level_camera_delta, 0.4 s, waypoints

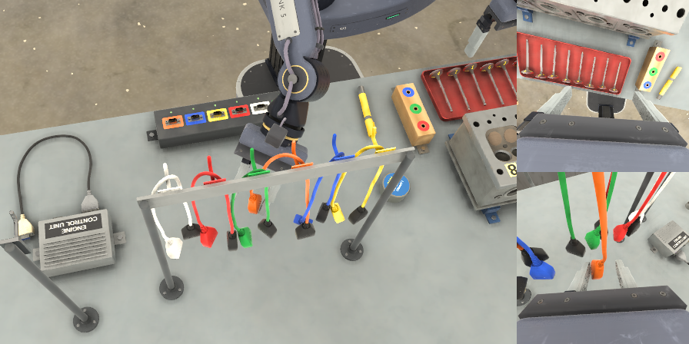R 29 820 377, -35 70 -62, -93 -17 33, 45. L 514 780 715, 0 100 0, -94 0 -35, 110. Camera 953, 5 88 47, 100 -5 0

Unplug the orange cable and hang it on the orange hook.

R502494508499500501500 L500500500
